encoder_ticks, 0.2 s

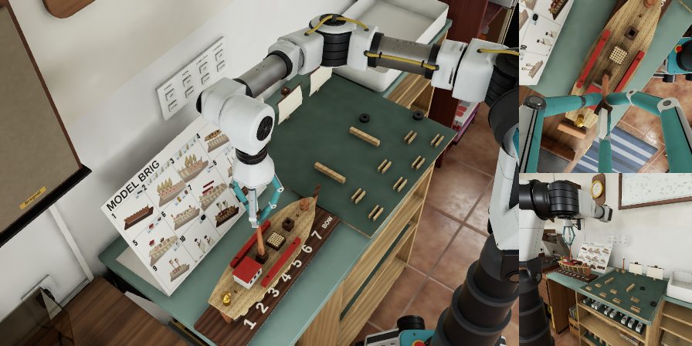R joints 89 27 -79 84 -92 101 91, 544 -39 1101, 0 0 -100, -83 56 0, 4, tips 0 -11 198, 6 3 198, -7 3 198. Torso joints 440. Base. Camera 458 686 2112, 7 -64 -76, -100 -4 -6
3064,2355,1155,3009,999,3194,3084,4,0,-11,198,6,3,198,-7,3,198,440,0,0,2048

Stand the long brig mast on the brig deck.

3061,2356,1153,3010,996,3191,3083,17,0,8,191,-15,-11,186,15,-13,186,440,0,0,2048
